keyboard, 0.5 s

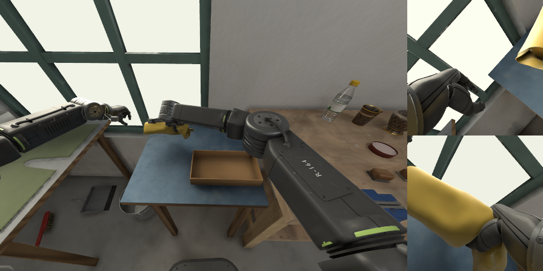R -124 418 497, 0 99 11, -2 -11 99, 19, tips 15 22 104, 17 52 104, 4 56 105, -11 68 102, -23 52 92. L -373 407 535, 2 97 23, -19 23 -96, 12, tips 13 -22 104, 13 -57 105, 5 -37 62, -9 -34 55, -18 -34 49. Base. Camera 543, 0 69 73, 100 0 0

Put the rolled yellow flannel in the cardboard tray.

R> d87 r7 s61 k1 x16 thumb 0 1 0 index 0 -1 -1 L> x1
